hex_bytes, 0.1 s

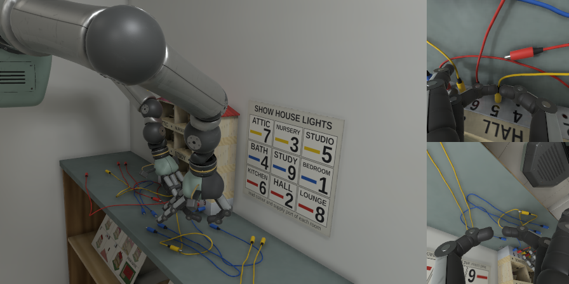R -5 411 834, 4 97 26, -98 -1 18, 12, tips 0 -16 129, 23 101 130, 0 14 131, -23 101 131. L -116 525 1258, 31 95 -7, -52 23 82, 1, tips 0 11 129, 23 -78 145, 0 -8 131, -23 -78 145. Base. Camera 542, 1 25 97, 100 -4 0

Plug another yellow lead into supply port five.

800800800800800800E7580080080080080080080080080080080080081E801805800800800FFF8008008008007EB7FD8008008008007EA7F6804800800
